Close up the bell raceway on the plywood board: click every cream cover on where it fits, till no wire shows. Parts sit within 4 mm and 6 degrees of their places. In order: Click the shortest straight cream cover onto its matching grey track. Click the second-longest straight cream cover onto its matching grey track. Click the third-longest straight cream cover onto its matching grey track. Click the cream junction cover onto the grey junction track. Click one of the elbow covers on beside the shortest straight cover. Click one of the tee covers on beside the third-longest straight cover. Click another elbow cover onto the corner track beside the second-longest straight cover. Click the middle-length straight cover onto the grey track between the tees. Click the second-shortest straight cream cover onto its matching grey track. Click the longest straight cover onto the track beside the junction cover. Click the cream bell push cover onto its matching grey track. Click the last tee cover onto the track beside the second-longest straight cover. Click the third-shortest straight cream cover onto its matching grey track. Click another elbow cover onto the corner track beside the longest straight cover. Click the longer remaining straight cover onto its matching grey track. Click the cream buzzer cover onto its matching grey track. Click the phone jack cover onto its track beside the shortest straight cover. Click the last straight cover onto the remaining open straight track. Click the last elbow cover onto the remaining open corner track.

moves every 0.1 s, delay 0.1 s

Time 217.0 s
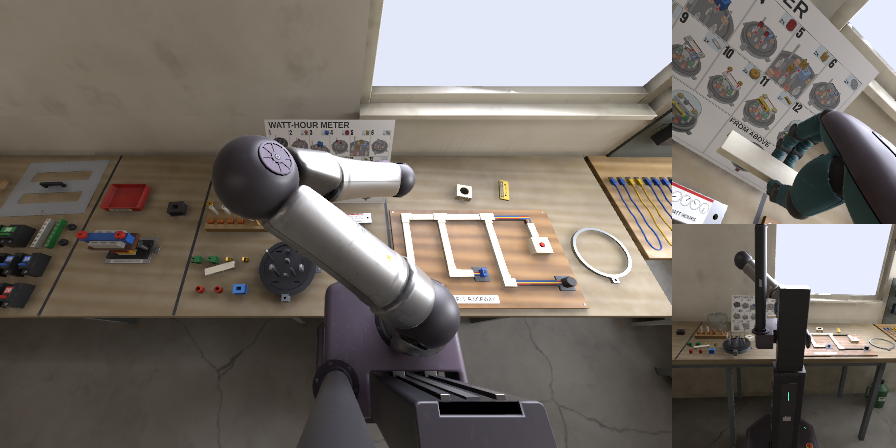C563 R535660371501600507500493600018t515530624i524563625m506563625r490543556l478542551e476558299 E500563

R582499489
R582499483502500500500
R580500476e562511557
R578500471502500500500e568512551
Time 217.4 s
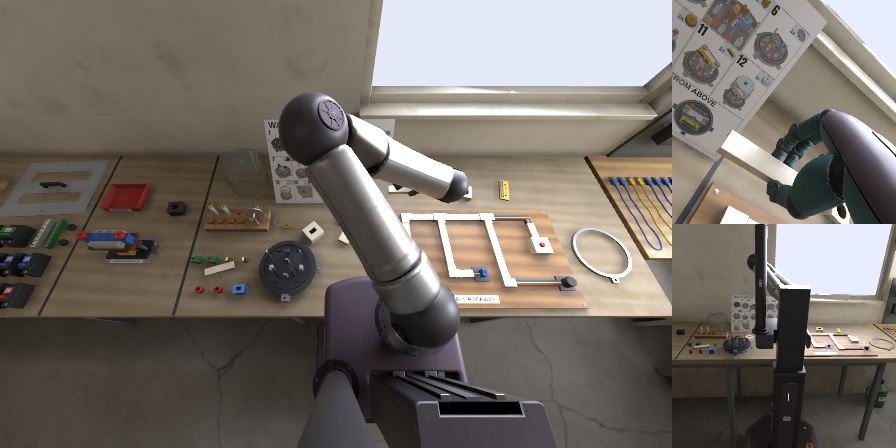C563 R563660367500600509500491600018t515530624i524563625m506563625r490543556l478542551e492562323 E500563

R576500466e574512544
R574500462e579512536
R572499457501501500500e582512528
R570499453e585514519
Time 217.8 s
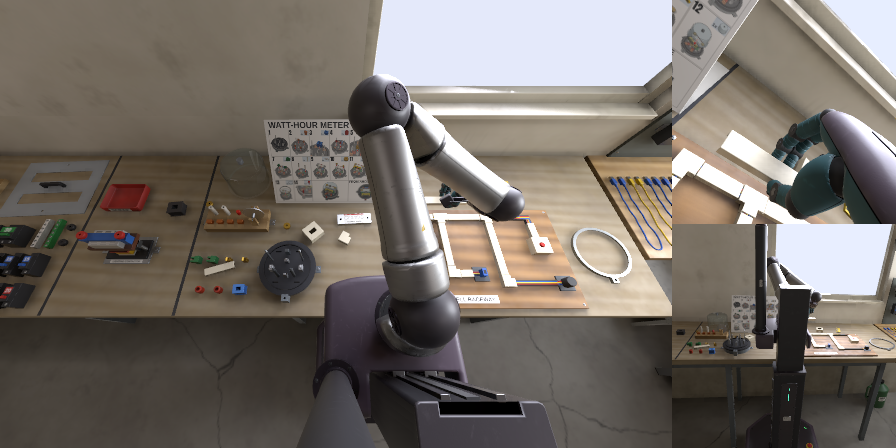C563 R589660355500599511500489599018t515530624i524563625m506563625r490543556l478542551e517566339 E500563

R568499450502501500500e586514511
R566500448e587515502
R565500448e585516495
R564500447501500500500e582517488
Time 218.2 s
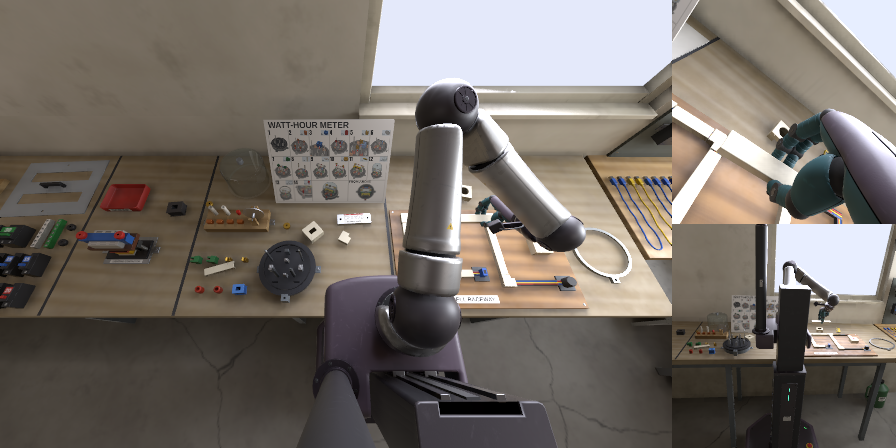C563 R612660338500599513500487599018t515530624i524563625m506563625r490543556l478542551e546571344 E500563

R564500447e580518480
R564500447501500500500e577511469
R564500447502500500500e574505459
R563502447i497489496e569506454
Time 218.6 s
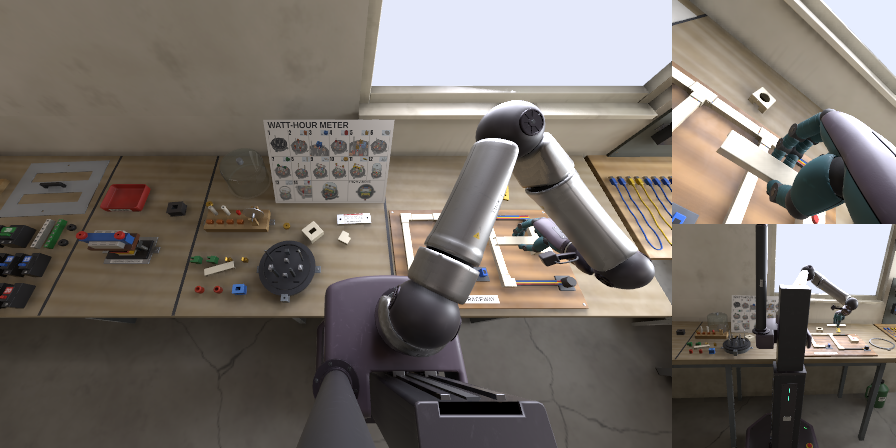C563 R635660320500599514500486599018t515530624i524563625m506563625r490543556l478542551e575576338 E500563

R560512449e564508449
R554528455501501499500
R542544464
R528554475501501499500
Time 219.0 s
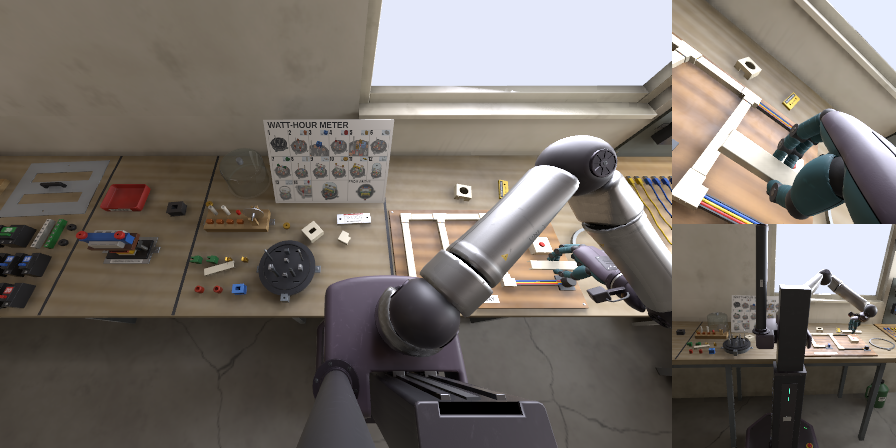C562 R656666304500599516500484599018t515530624i522563625m506563625r490543556l478542551e598580322 E500563

R515555486e527539482
R507548493501500499500t501520494e518535489
R502535497
R500519499
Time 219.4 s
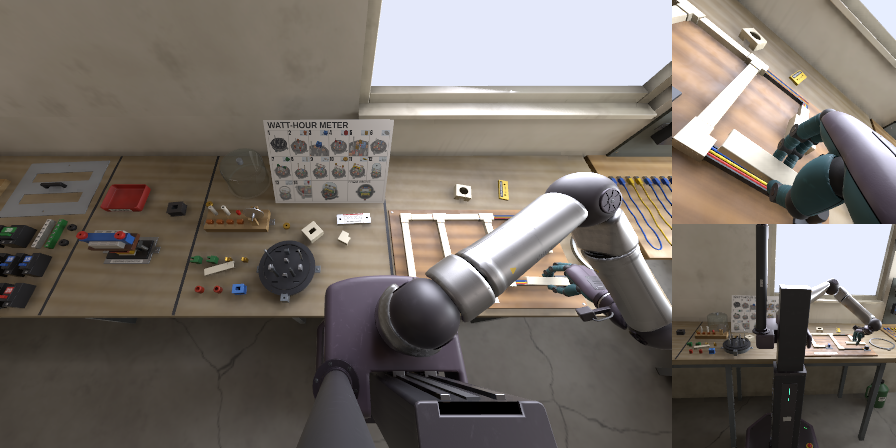C562 R661685298500599517500483599018t515530624i522563625m506563625r490543556l478542551e609593313 E500563

hold
hold
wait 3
R498499500
R497499500
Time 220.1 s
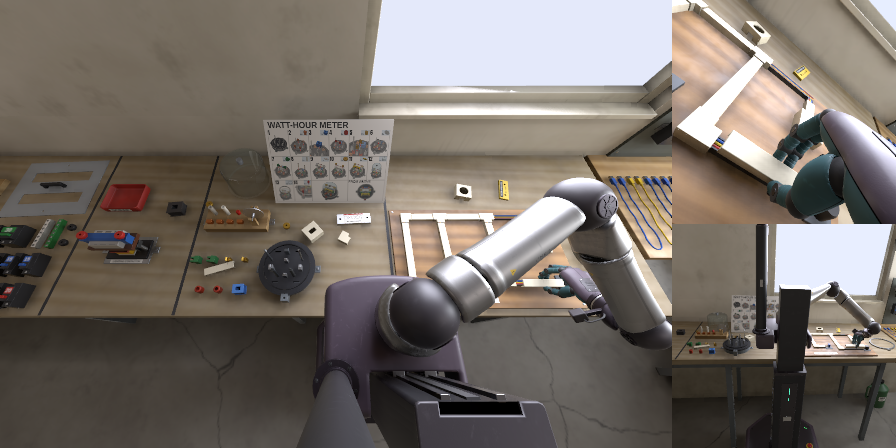C563 R662688298500599517500483599018t514530624i522563625m506563625r490543556l478542551e610596313 E500563

hold
hold
hold
R499504499502500500500
R498508498503500499500
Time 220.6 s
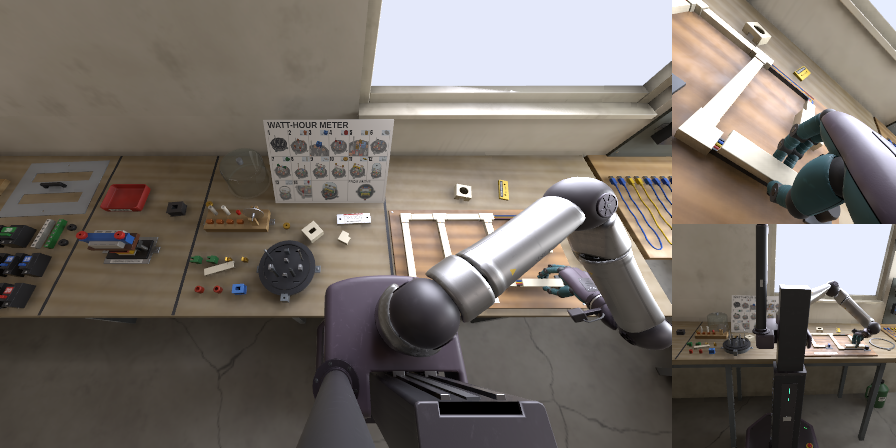C563 R661688299500599517500483599018t514530624i522563625m506563625r490543556l478542551e610596313 E500563

R497510498503500499500
R497508500
R497505502
R497502503
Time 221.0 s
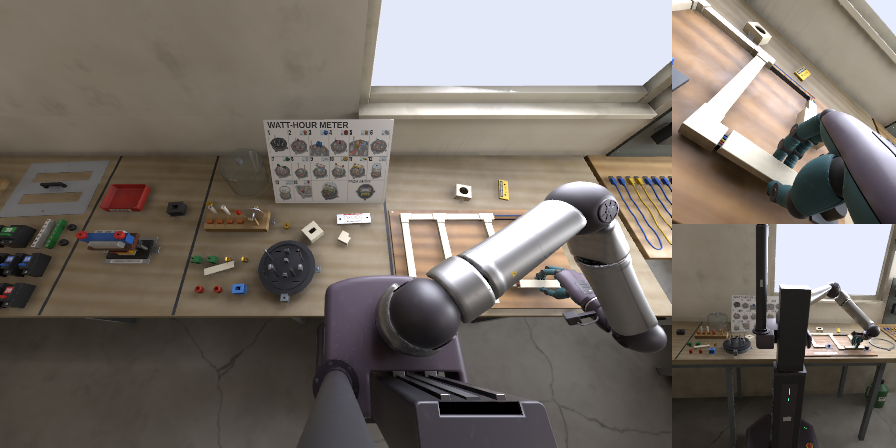C562 R661691298501598520500480598018t514530624i522563625m506563625r490543556l478542551e611598312 E500563

R498500504
R498499504
R499499504496500500500t501520493i500490497
R499500504492500500500
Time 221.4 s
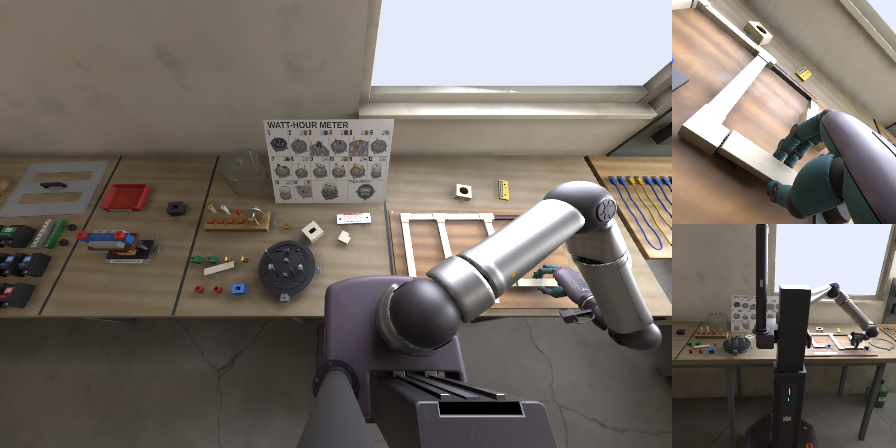C563 R660692300501598520500480598018t514530624i522563625m506563625r490543556l478542551e611598312 E500563

R499501504489500500500
R499504503488500499500e487503520
R499507502490500499500
R499509500493500500500
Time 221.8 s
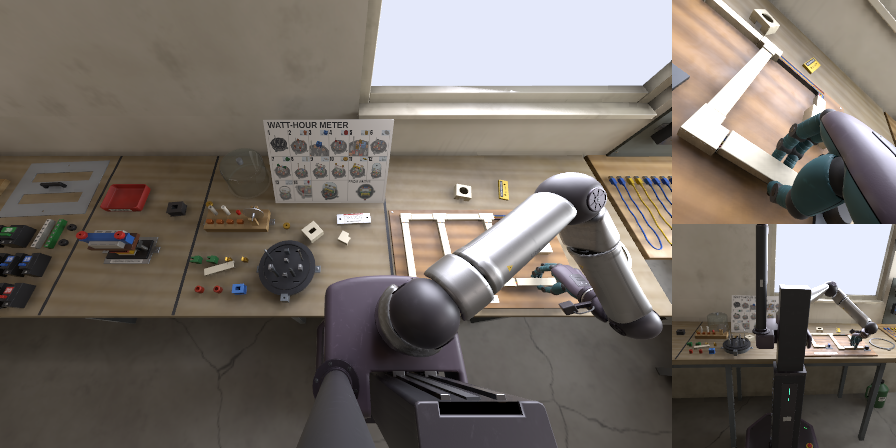C562 R660692301501600509500491600018t514530624i524563625m506563625r490543556l478542551e607597317 E500563

R498507500
hold
hold
R499504499t502525491i498487496m500488494
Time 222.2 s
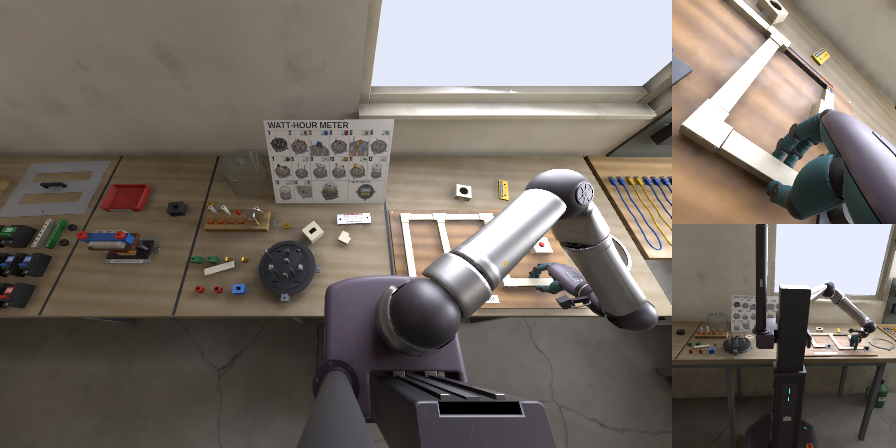C562 R660694301501600503500497600018t514530624i524563625m506563625r490543556l478542551e606599320 E500563

R499506499t505539481i497480492m499481490r500500501l500500501
R499509499t506545475i496476490m499477488
R498513499t506546474
R499516499t508546474i497476489r500500499
R500517500i499475489l501500499
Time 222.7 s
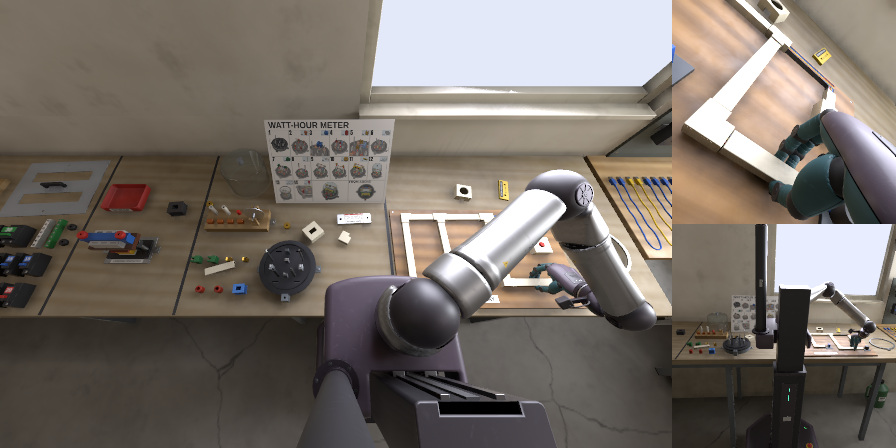C562 R661695301502600503500497600017t513531623i520563625m504563624r490543557l478542551e607599320 E500563

R500518500
hold
hold
R498509500t505536483i496482493m501482492
R498501500t501513496i499494498m501494498
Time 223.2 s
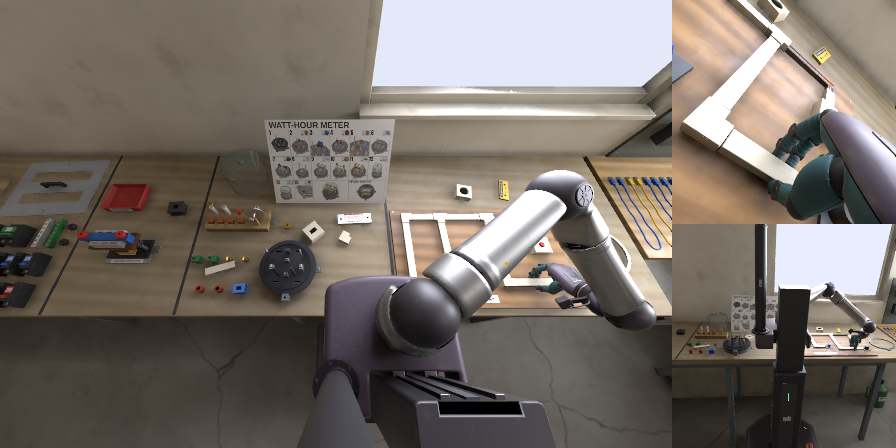C562 R661695301502600503500497600017t514531623i525562625m504563624r490543556l478542551e607599320 E500563

R499500500t500499500i500501500m499501500
R498498500t500497500i501503500m499503500e499502502
R498488500500502500500t500496500i501505500m499505500
R497476504500506500500t501484500i500517500m500518500r500498504l501498502
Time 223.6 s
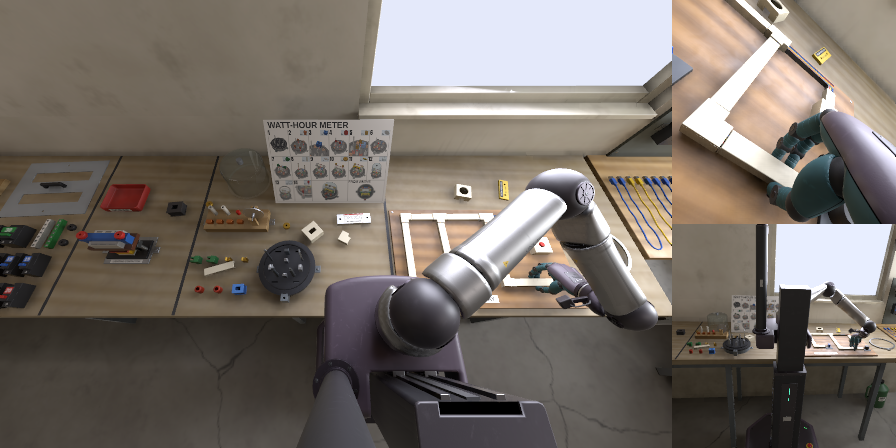C563 R660694301501600502500498600023t514527624i524565625m505565625r490543556l478542551e606598320 E500563

R491468518500515500500t501469499i500527500m500528500r500499503l500498505
R484470534500524500500t501476500i499523500m501522500r500498507l500499504
R476478553500532500500t500487500i499513500r500499504l500499506e444465541
R471486565500537500500m501503500e429468546
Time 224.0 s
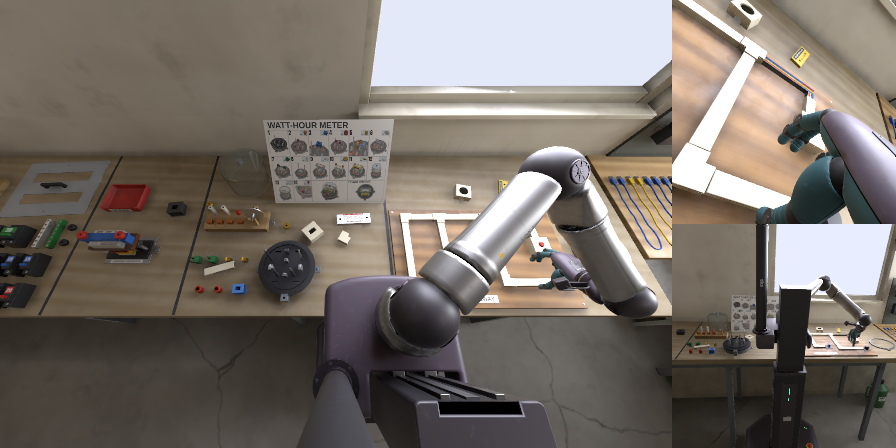C562 R657685308502600502520498598075t515501624i524591625m505591625r490541561l478540555e599590326 E500563

R468493572500540501500r500500502l501499504e419473545
R467496574500541501500t500501500r500500502l500500502
R466498574500542500500
R467499572500541500500m501500500r500500502
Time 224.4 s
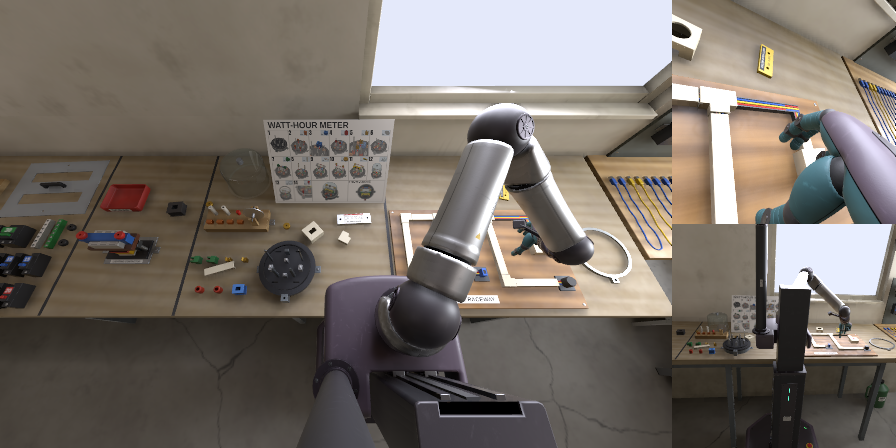C563 R647682333501600501564499577076t515501624i524592625m506592625r490540564l479539559e573579340 E500563

R471500563500536500500r500500502
R476500553499530500500
R480501545499526500500
R483501539500523500500
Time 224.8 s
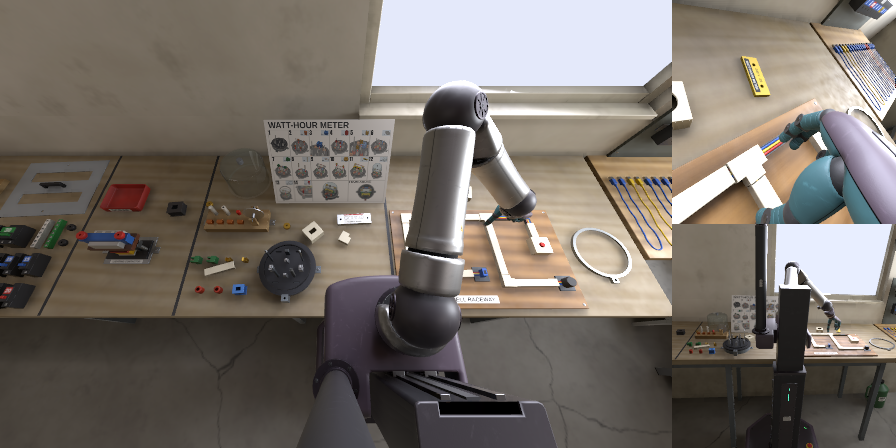C563 R637683355500600500590500544076t515502624i524592625m507592625r490540566l478539559e551572344 E500563

R488498534501519499500e546459461
R492494530501515498500e547471465
R492494526500514499500
R489498524500513500500
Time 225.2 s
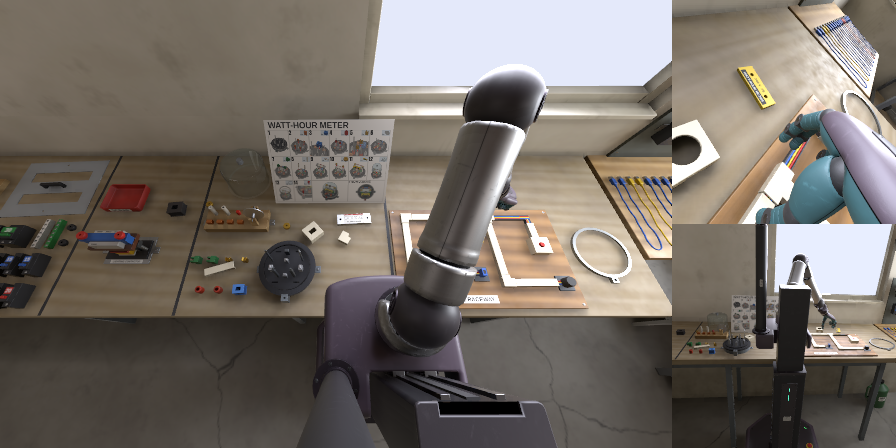C563 R633682368501600500597499522076t515502624i524592625m507592625r490540566l478539559e560559334 E500563

R488500524500514501500
R486502530500517500500
R482504541500523500500
R481510542500525501500
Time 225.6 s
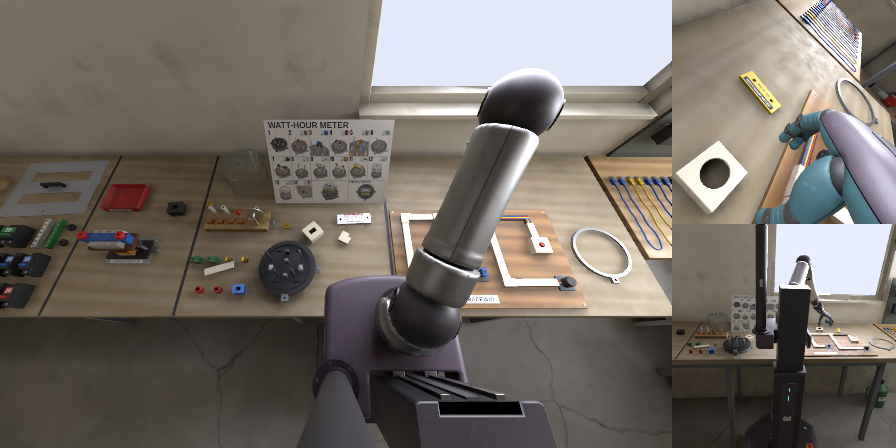C563 R629682377501600500600499503076t515502624i524592625m507592625r490540566l478539559e566560332 E500563

R483516534500522501500
R490516519500515501500
R495510508500508500500
hold
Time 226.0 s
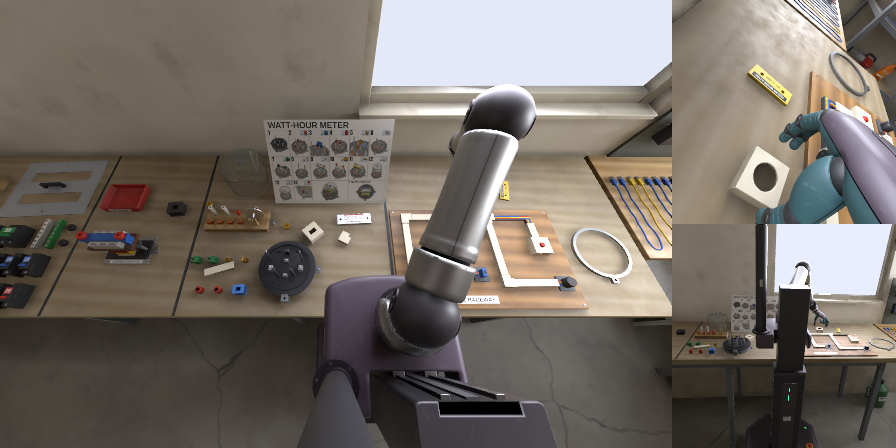C563 R624687388500600500598500479076t515502624i524592626m507592625r490540566l478539559e566570338 E500563

hold
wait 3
R501499498
hold
hold
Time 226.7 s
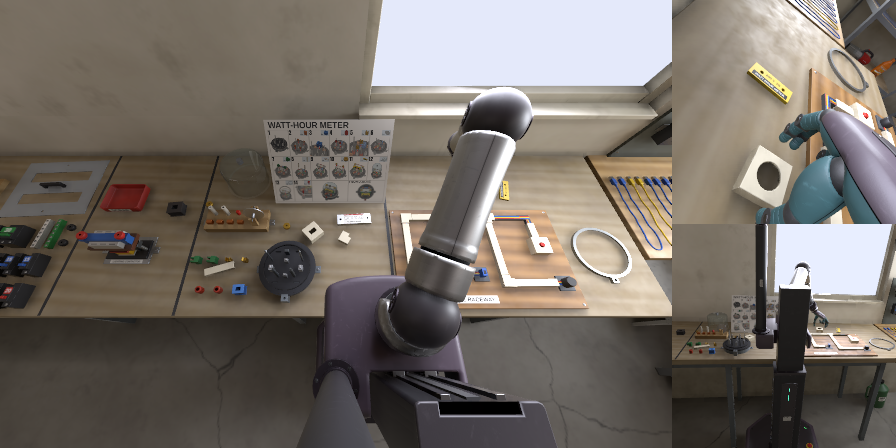C563 R623688389500600500597500478076t515502624i524592625m507592625r490540566l478539559e566571339 E500563

hold
R500499500
R500497504
R501495508
R501495507501500500500
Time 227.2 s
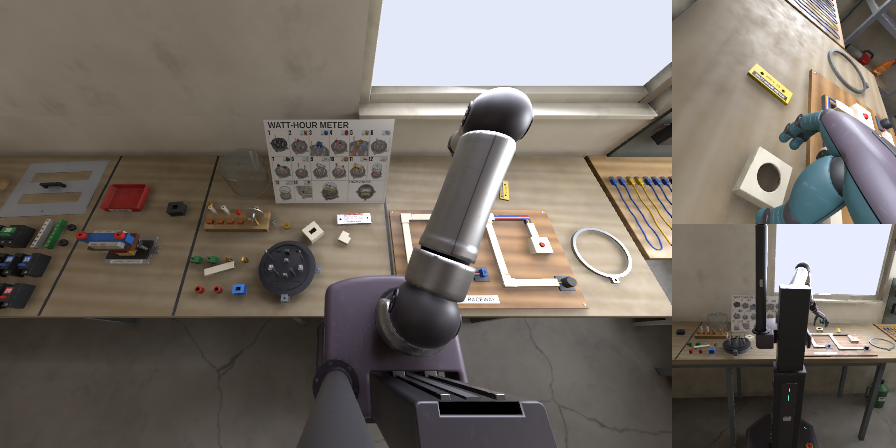C563 R624687390500600500597500478076t515502624i524592625m507592625r490540566l478539559e567571339 E500563

hold
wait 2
R500499499
R500499499500499500500
R503497497500492500500
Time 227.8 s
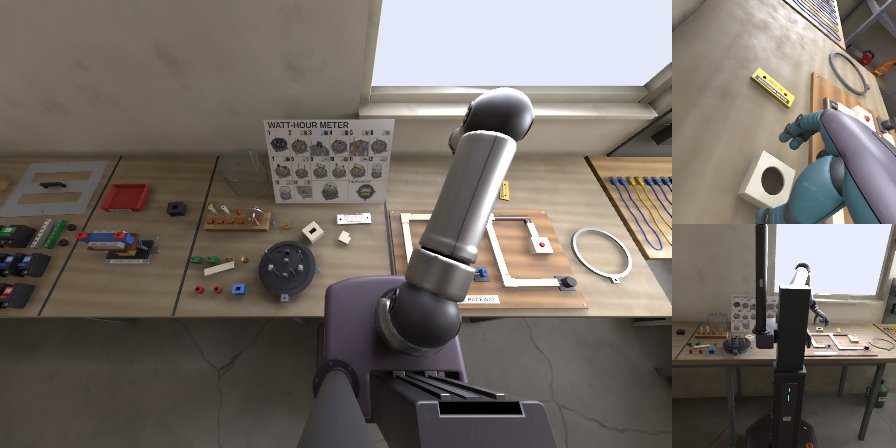C563 R624686391500600500597500478076t515502624i524592626m507592625r490540566l478539559e567572339 E500563

R507495495500483500500
R513494491500473500500
R518495489500465500500
R520497488500460500500e513484483
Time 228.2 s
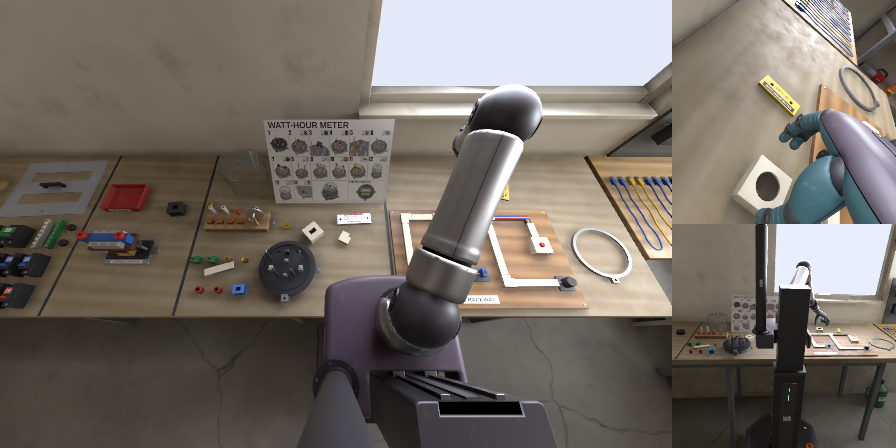C563 R626685390500600500600500495076t515502624i524592625m507592625r490540566l478539559e568568336 E500563

R521498487500458500500e515488484
R521499487500457500500e518492484
R521499486500458500500
R519499488501461500500e535499475
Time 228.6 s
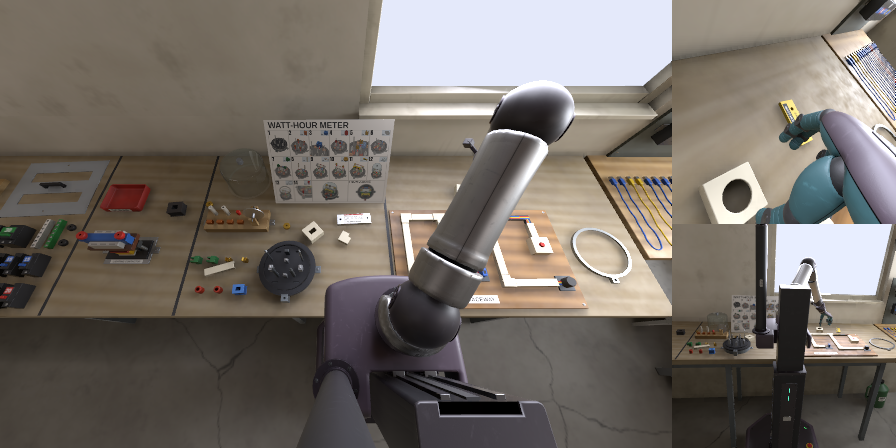C563 R634685386500600500590500543076t515502624i524592625m507592625r490540566l478539559e574564331 E500563

R518499489501465500500e534502476
R518498490501466500500e529505481
R518499489500463501500
R519500487500460501500
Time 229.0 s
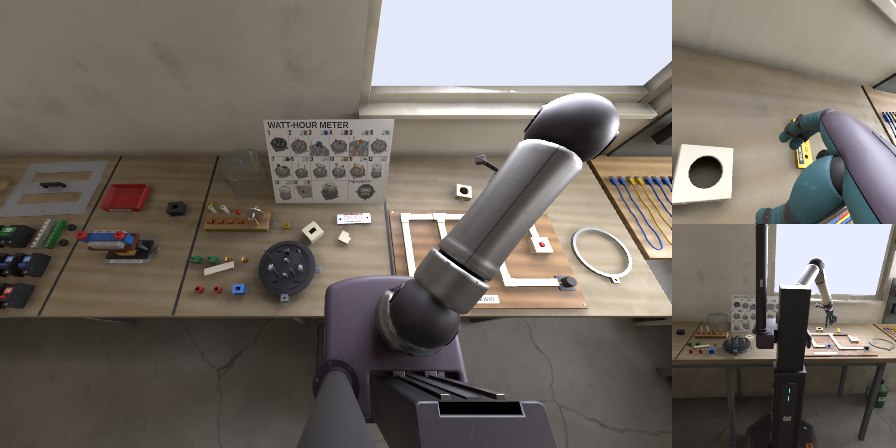C563 R640684383501600500562499579076t515502624i524592626m507592625r490540566l478539559e584563323 E500563

R521500486500458501500
R521499486500458500500
R520500486500458500500
R518501488500462500500
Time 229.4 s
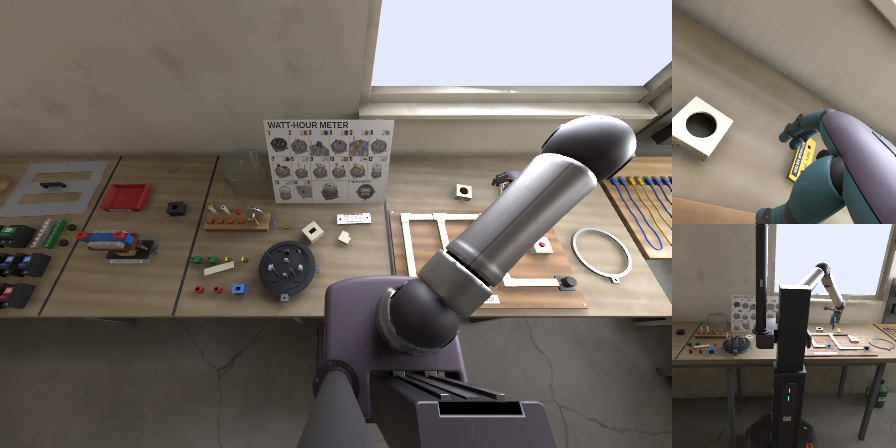C563 R648685379500600500517500599076t515502624i524592625m507592625r490540566l478539559e594570319 E500563

R514504490500468501500
R509504493500476501500
R504503495
R501501498501494500500
